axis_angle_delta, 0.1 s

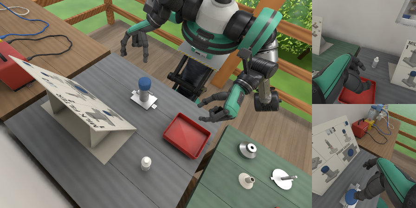R 473 -138 1094, 35 19 -92, 15 -98 -14, 83, tips 15 0 125, 24 98 126, 6 97 125, -10 40 65, -22 39 59. L 510 186 1066, 36 -60 -72, -86 -52 1, 21, tips 15 -21 124, 16 -70 125, 6 -44 74, -10 -40 66, -21 -39 60. Base. Camera 825 174 1480, -49 -26 -83, -58 81 9

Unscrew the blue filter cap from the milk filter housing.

right position: 0.1 1.7 -1.3; rotation: -0.24 0.75 -0.62 9.3; gripper: 7.6; thumb: 0.0 0.2 0.0; index: 0.0 -0.2 0.0; middle: 0.0 -0.3 0.0; ring: 0.0 0.0 0.0; little: 0.1 0.0 0.0
left position: 0.0 0.0 0.1; rotation: -0.40 -0.81 -0.43 0.1; gripper: 2.2; thumb: 0.0 0.2 0.0; index: 0.0 -0.4 0.0; middle: 0.0 0.0 0.1; ring: 0.0 -0.1 0.0; little: 0.0 -0.1 0.0
base: 0.0 0.0 0.0
